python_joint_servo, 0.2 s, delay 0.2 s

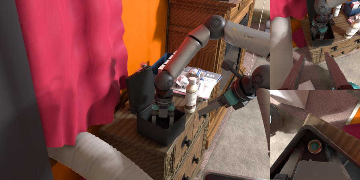R joints -66 139 30 83 127 -46 -51, 464 -270 18, 5 13 -99, 92 -38 0, 52. L joints 61 10 -39 118 -120 101 21, 387 -99 245, 32 -60 -73, -86 -51 4, 48. Torso joints 68. Camera 817 593 798, -23 -82 -53, -96 28 -1
right.servo_j([-1.156, 2.426, 0.522, 1.452, 2.218, -0.805, -0.886])
right.gripper.move(0.052)
left.servo_j([1.063, 0.170, -0.687, 2.062, -2.099, 1.762, 0.364])
left.gripper.move(0.048)
torso.move(0.068)

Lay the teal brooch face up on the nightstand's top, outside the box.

right.servo_j([-1.155, 2.425, 0.522, 1.453, 2.216, -0.806, -0.885])
right.gripper.move(0.030)
